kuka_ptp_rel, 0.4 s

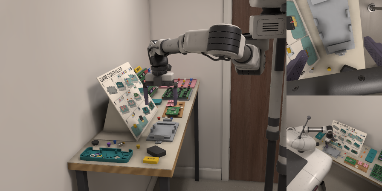R joints -79 108 86 130 74 82 40, 591 77 140, -1 1 -100, -100 1 1, 110. Torso joints 672. Base. Camera 328 1249 483, 27 -93 -25, -96 -26 -6

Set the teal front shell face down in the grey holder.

PTP_REL {A1 -0.17, A2 0.01, A3 -0.02, A4 -0.69, A5 -0.37, A6 0.08, A7 -0.72}
